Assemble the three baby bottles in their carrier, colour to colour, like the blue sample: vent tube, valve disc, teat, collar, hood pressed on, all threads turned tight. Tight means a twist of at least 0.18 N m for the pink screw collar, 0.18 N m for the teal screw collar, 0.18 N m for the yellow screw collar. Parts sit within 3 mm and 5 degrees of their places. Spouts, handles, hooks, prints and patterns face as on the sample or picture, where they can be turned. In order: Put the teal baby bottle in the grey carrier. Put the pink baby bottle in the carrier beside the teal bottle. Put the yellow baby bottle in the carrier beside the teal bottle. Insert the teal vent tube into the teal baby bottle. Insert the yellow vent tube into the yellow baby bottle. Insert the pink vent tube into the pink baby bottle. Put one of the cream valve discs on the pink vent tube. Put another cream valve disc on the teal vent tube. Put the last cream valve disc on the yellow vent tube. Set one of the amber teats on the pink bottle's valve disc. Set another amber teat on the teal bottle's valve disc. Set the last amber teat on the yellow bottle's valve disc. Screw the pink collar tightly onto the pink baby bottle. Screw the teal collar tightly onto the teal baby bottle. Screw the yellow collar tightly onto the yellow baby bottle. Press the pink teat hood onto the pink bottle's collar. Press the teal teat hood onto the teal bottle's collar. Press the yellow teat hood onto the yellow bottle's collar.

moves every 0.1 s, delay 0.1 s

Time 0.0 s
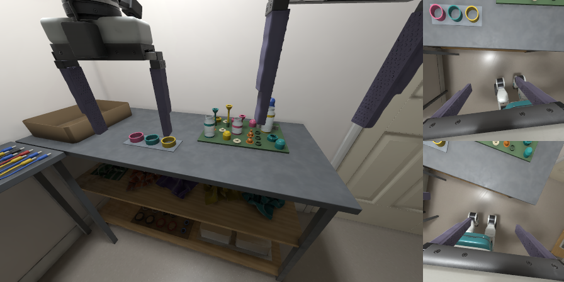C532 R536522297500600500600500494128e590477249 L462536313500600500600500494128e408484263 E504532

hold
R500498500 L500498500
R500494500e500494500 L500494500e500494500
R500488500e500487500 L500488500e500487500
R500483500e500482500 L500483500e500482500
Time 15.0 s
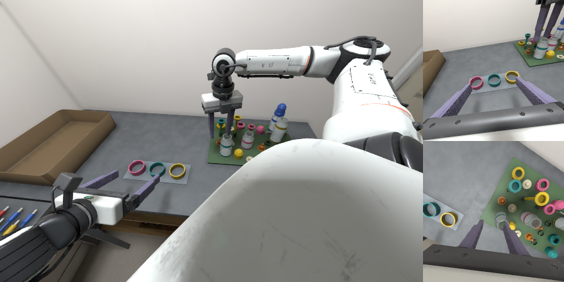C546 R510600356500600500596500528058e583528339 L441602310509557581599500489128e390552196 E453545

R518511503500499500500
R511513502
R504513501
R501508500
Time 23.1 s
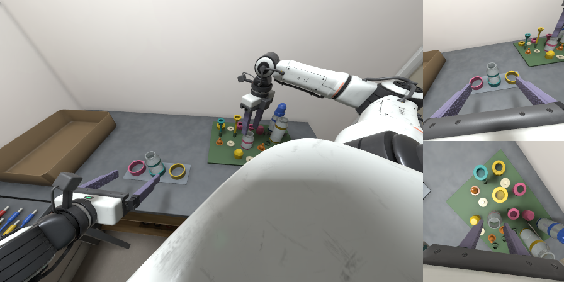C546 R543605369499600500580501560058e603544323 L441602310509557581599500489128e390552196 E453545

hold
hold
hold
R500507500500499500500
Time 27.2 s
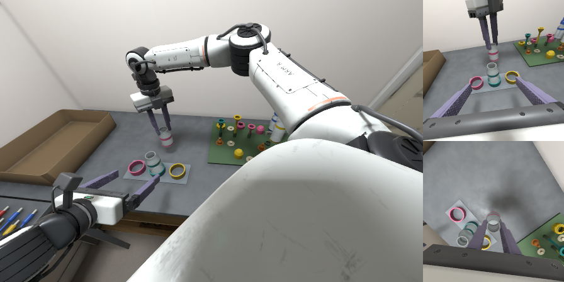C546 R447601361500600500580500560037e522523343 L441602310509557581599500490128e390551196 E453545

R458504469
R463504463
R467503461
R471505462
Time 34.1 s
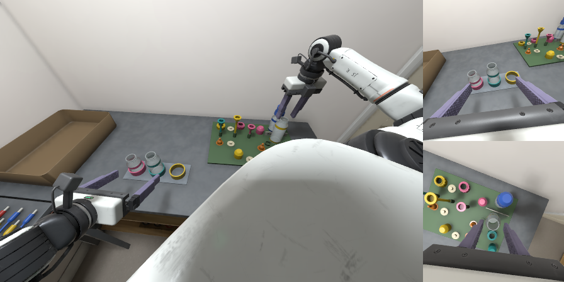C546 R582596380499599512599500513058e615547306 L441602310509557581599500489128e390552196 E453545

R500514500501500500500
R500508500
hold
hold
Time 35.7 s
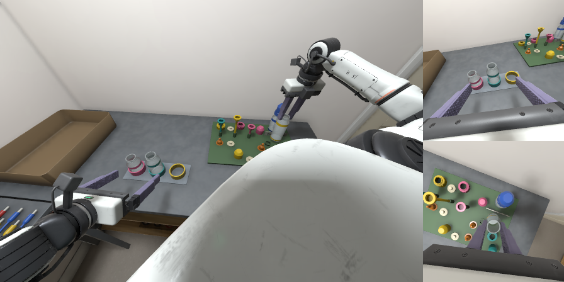C546 R581594380499599513599500513037e615547306 L441602310509557581599500489128e390552196 E453545

R467468487500497500500e497484509
R457481482499496500500
R452493480499496500500
R450500480499496501500
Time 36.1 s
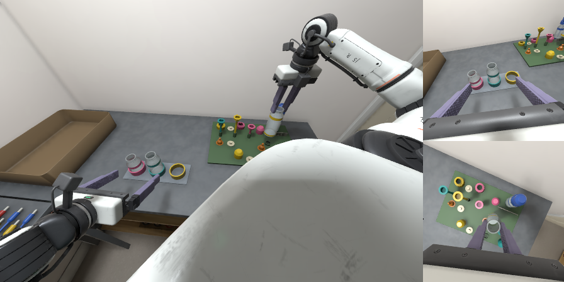C546 R563582372498599513598499518037e612541311 L441602310509557581599500490128e390551196 E453545

R450503480500496501500
R450504480500495501500
R450505479499495501500
R449504479499496501500
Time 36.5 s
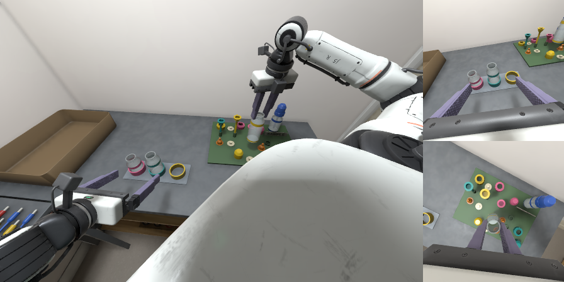C546 R542584363497599513597500525037e607539320 L441602310509557581599500490128e390551196 E453545

R449504480500496500500
R450505479500495500500
R450505479500495501500
R450504479499496501500
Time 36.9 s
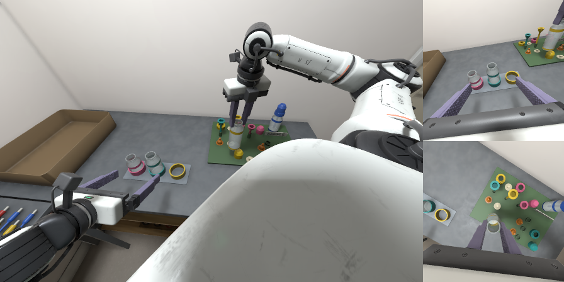C546 R522586355497599513595499530037e598537329 L441602310509557581599500490128e390551196 E453545

R450504480499496501500e461492526 Le500500500
R450504480500495501500
R450503480501495501500
R450505479500496500500
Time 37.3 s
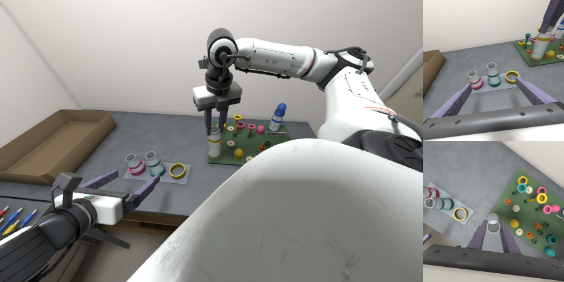C546 R498588344495599512593500537037e575533343 L441602310509557581599500490128e390551196 E453545

R450505480499496500500
R450505480500496501500e450494511
R452505480500496501500
R455505481500496501500
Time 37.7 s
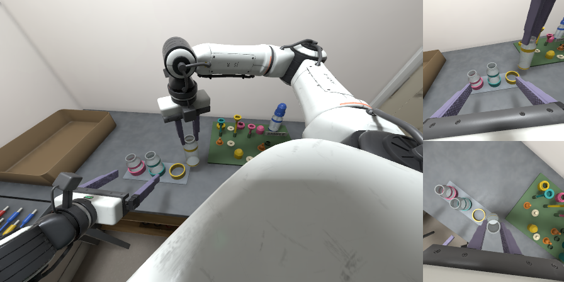C546 R476590335495599512590500543037e551530348 L441601310509557581599500490128e390551196 E453545

R465507486500497501500
R477507491500498501500
R489505495
R497501499500499501500
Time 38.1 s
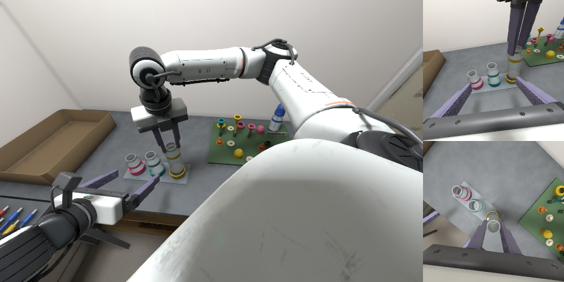C546 R465593331494599511589500546037e540531348 L441601310509557581599500489128e390551196 E453545

hold
hold
hold
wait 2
R500505500
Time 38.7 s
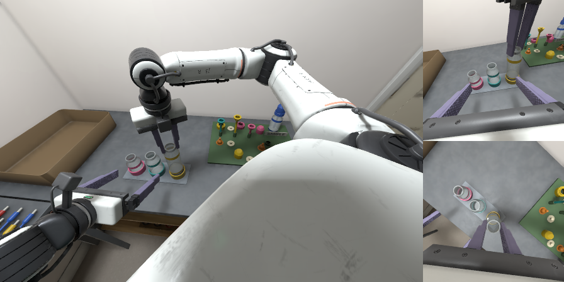C546 R465593331493599511589501546037e540531348 L441601310509557581599500489128e390551196 E453545

R500510500
R501513500
R501514500
R500514500
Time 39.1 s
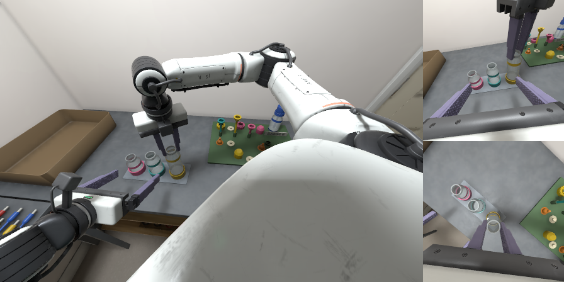C546 R465597331493599511589501546037e540533348 L441601310509557581599500489128e390551196 E453545

R500511500
R500507500
hold
hold
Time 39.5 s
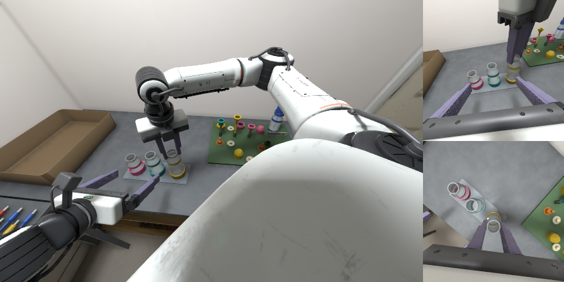C546 R465601331493599512589501546037e540535348 L441601310509557581599500489128e390551196 E453545

R500501500500500500514
hold
hold
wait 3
R500499500
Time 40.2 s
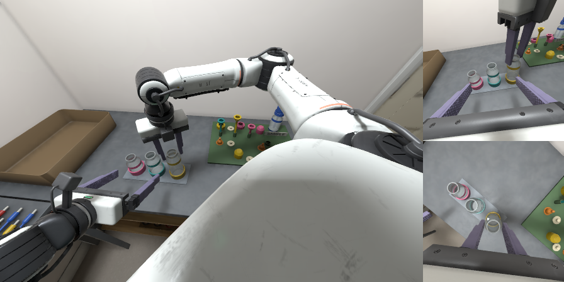C546 R465601331493599511589501546051e540535348 L441601310509557581599500489128e390551196 E453545

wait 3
R501491501500500500505
R503483504
R511482514499500499500
R522487526
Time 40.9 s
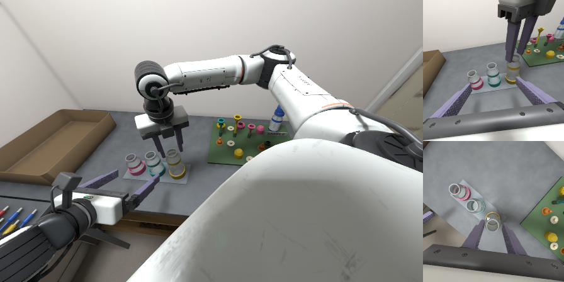C546 R466596332493599511589501546054e543533349 L441601310509557581599500489128e390551196 E453545

R530493536498500499500e537498499
R534499540497500499500e538501497
R535504542498500498500e536504496
R535506542498500498500e533503494
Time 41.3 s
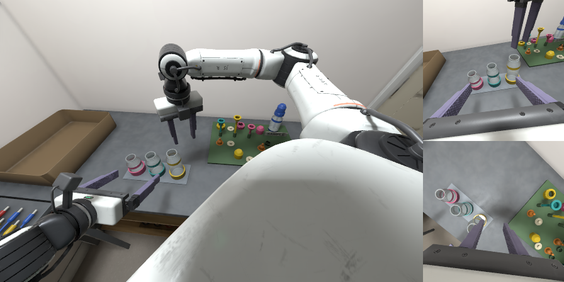C546 R479594348495600508589501546056e559534348 L441602310509557581599500489128e390551196 E453545

R535505542498500498500
R535505542498500499500
R535505542498500499500
R536506542498500498500
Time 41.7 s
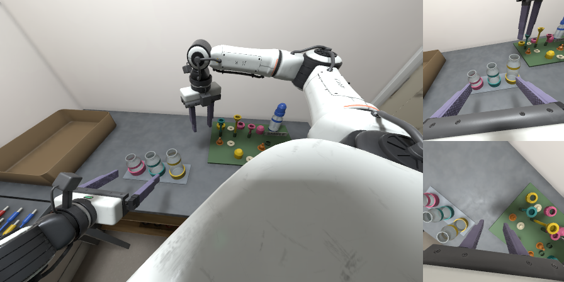C546 R493596364497600505589501546056e568535345 L441601310509557581599500489128e390551196 E453545

R535506541498500498500
R532507539
R525508530500500499500
R516508520500500499500
